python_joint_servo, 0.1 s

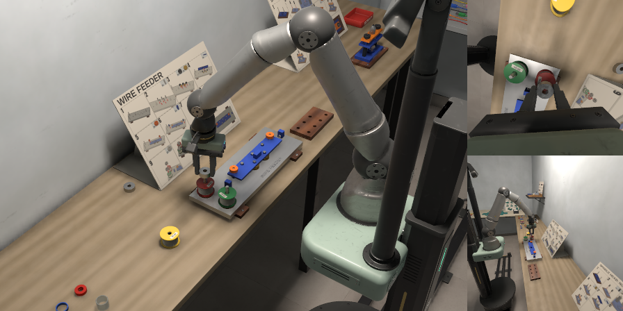R joints -25 24 -5 116 3 41 85, 461 159 113, 0 0 -100, 92 39 0, 32. Torso joints 501. Base. Camera -342 1155 1201, 45 -63 -63, -82 -58 0
arm.servo_j([-0.436, 0.414, -0.090, 2.018, 0.054, 0.713, 1.483])
arm.gripper.move(0.032)
torso.move(0.501)
base.move(0.000, 0.000, 0.000)

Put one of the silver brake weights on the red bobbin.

arm.servo_j([-0.435, 0.421, -0.089, 2.021, 0.055, 0.703, 1.481])
arm.gripper.move(0.022)
